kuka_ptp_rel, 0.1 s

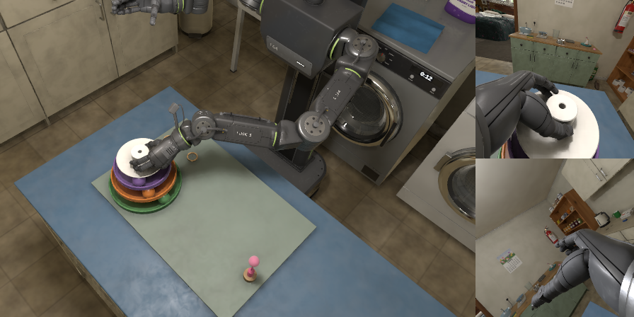R joints 125 52 -104 123 18 -81 171, 579 -190 470, 92 40 0, 39 -90 21, 81, tips 13 -10 103, 18 89 104, 3 90 105, -11 90 102, -24 88 86. L joints 75 14 -72 67 39 -44 101, 724 -43 162, 29 -72 -63, -93 -36 -2, 56, tips 13 -4 104, 20 -74 105, 5 -73 105, -8 -34 52, -18 -33 47. Torso joints 667. Base. Camera 1066 539 1076, -47 -34 -81, -68 73 8

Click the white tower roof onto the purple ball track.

L: GRIP(54.3)
L: SET_thumb({thumb_x 0.1, thumb_y -1.3, thumb_z 1.0})
L: SET_ring({ring_x 0.1, ring_y 0.2, ring_z 1.3})
L: SET_little({little_x -0.2, little_y 0.1, little_z 1.6})
